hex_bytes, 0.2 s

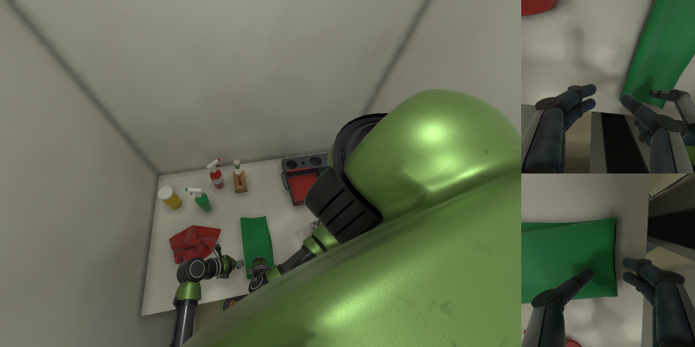R -1 940 81, 0 100 -1, 15 -1 -99, 41, tips 0 -29 145, 12 28 146, -12 28 147. L -120 890 91, 15 99 2, 93 -15 33, 34, tips 0 26 146, 12 -25 147, -12 -25 147. Base. Head -38 57. Camera 1781, 0 84 54, 100 0 0

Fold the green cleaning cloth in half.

8017FD88A800800800AC6800800800800800800800800800800800800800800800BAC800800800800800800800800800800800800800800
